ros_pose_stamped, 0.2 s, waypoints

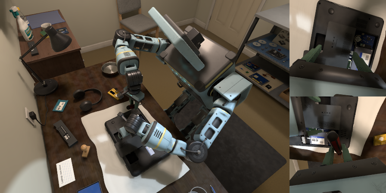R 479 -40 154, 4 2 -100, 30 -95 -1, 26. L 568 49 62, -2 -36 -93, -100 0 2, 100. Base. Camera 756 495 923, -36 -55 -75, -85 53 2
right_pose: {position: {x: 0.4792, y: -0.0396, z: 0.1541}, orientation: {x: -0.988, y: -0.150, z: -0.023, w: 0.007}}
right_gripper: {position: 0.0256}
left_pose: {position: {x: 0.5684, y: 0.0486, z: 0.0622}, orientation: {x: 0.698, y: -0.693, z: 0.122, w: 0.134}}
left_gripper: {position: 0.0998}
base: {forward: 0.0000, left: 0.0000, turn_left: 0.000}

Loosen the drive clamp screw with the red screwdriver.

right_pose: {position: {x: 0.4796, y: -0.0222, z: 0.1659}, orientation: {x: -0.985, y: -0.155, z: -0.077, w: 0.018}}
right_gripper: {position: 0.0005}
left_pose: {position: {x: 0.5656, y: 0.0547, z: 0.0802}, orientation: {x: 0.738, y: -0.649, z: 0.134, w: 0.125}}
left_gripper: {position: 0.1068}
base: {forward: -0.0001, left: -0.0001, turn_left: 0.000}
